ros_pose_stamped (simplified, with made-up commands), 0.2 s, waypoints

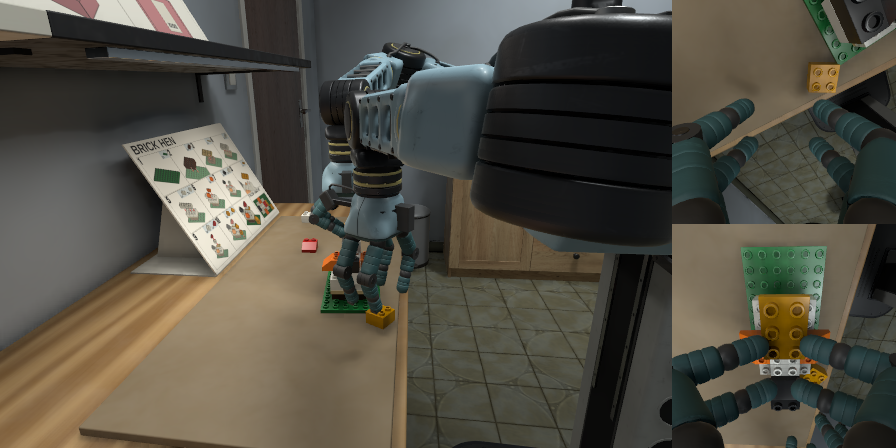R 395 49 909, 0 1 -100, -99 -11 0, 20, tips 19 -18 109, 19 18 109, -19 13 107, -19 -13 107. L 335 195 895, 0 0 -100, -49 -87 0, 46, tips 18 31 131, 19 -31 131, -19 -31 131, -19 31 131. Base. Camera 285 691 1157, 19 -93 -32, -98 -19 -4
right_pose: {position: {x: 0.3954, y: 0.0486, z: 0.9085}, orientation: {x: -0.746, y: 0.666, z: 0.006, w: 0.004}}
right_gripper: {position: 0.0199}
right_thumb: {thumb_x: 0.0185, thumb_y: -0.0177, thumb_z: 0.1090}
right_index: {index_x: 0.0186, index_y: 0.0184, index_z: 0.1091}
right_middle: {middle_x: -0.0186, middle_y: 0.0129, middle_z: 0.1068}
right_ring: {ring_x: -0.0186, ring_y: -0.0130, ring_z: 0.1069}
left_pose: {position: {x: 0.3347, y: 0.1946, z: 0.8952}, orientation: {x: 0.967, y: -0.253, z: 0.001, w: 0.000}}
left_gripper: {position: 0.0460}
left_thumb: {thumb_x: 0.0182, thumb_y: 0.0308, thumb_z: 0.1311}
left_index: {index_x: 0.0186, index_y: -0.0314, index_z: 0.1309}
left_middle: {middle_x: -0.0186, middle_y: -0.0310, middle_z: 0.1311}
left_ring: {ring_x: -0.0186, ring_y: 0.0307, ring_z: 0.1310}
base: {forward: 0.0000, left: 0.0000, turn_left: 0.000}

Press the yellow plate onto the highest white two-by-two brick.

right_pose: {position: {x: 0.3940, y: 0.0488, z: 0.9069}, orientation: {x: -0.748, y: 0.663, z: 0.011, w: 0.012}}
right_gripper: {position: 0.0052}
right_thumb: {thumb_x: 0.0185, thumb_y: -0.0157, thumb_z: 0.1075}
right_index: {index_x: 0.0186, index_y: 0.0140, index_z: 0.1062}
right_middle: {middle_x: -0.0186, middle_y: 0.0133, middle_z: 0.1069}
right_ring: {ring_x: -0.0186, ring_y: -0.0134, ring_z: 0.1070}
left_pose: {position: {x: 0.3351, y: 0.1953, z: 0.8952}, orientation: {x: 0.968, y: -0.251, z: 0.001, w: -0.001}}
left_gripper: {position: 0.0464}
left_thumb: {thumb_x: 0.0183, thumb_y: 0.0310, thumb_z: 0.1309}
left_index: {index_x: 0.0186, index_y: -0.0313, index_z: 0.1314}
left_middle: {middle_x: -0.0186, middle_y: -0.0305, middle_z: 0.1308}
left_ring: {ring_x: -0.0186, ring_y: 0.0305, ring_z: 0.1310}
base: {forward: 0.0007, left: -0.0006, turn_left: 0.001}
